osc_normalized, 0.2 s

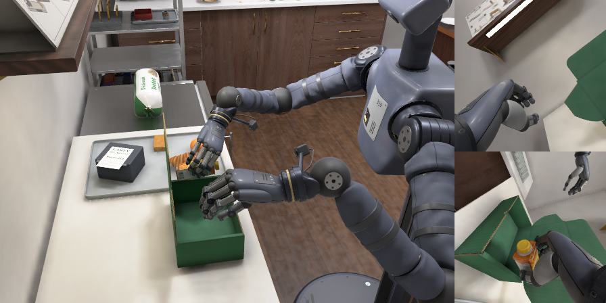R 602 66 136, 55 19 -82, -12 98 15, 41, tips 15 18 124, 20 74 125, 4 74 126, -13 71 121, -28 70 109. L 534 427 298, 64 4 -77, -76 -6 -64, 22, tips 15 -28 125, 21 -65 125, 4 -65 125, -12 -66 122, -28 -68 109. Base. Camera 498 1046 833, 2 -84 -54, -100 -3 1

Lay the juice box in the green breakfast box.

[-0.018, 0.159, -0.050, -0.146, -0.136, 0.084, 0.46, 0.000, 0.000, 0.000, 0.000, 0.000, 0.000, 0.000, 0.000, 0.000, 0.000, 0.000, 0.000, 0.000, 0.000, 0.000, 0.000, 0.000, 0.000, 0.000, 0.000, 0.000, 0.55, 0.000, 0.000, 0.000, 0.000, 0.000, 0.000, 0.000, 0.000, 0.000, 0.000, 0.000, 0.000, 0.000, 0.000, 0.000, 0.000, 0.000, 0.000]
